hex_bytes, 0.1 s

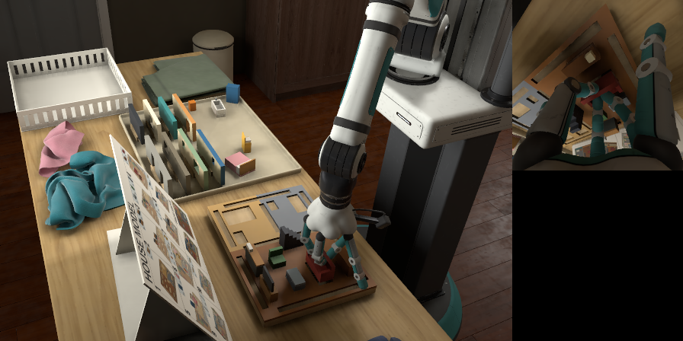R 173 795 774, -1 100 -1, -92 -1 -38, 8, tips 0 -11 144, 97 -31 142, 8 11 145, -7 10 145, -90 -29 145. Base. Camera 867, 2 60 80, 100 -3 0

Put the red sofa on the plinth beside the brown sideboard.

7FD804811800800800FFF800800800800800800800800800800800800800800800800800800
